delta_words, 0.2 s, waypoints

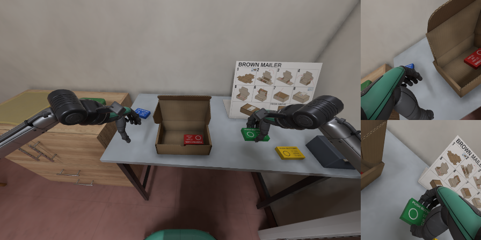R 290 363 311, 1 100 1, 4 -1 100, 49, tips 15 14 124, 21 78 126, 4 78 125, -12 78 122, -28 74 109. L -183 350 310, 18 98 -1, -14 1 -99, 74, tips 15 -2 124, 21 -92 126, 4 -92 125, -13 -92 121, -27 -90 109. Base. Head 0 34. Camera 470, 0 69 73, 100 0 0

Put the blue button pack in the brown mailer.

R left 52 up 3 near 16 tipaway 0 close 15t500512499i500493499m500497499r500498500l500501500 L left 23 down 4 away 37 cw 2 tipleft 2 close 1i500500500m500500500r500500500l499497499 B500500500
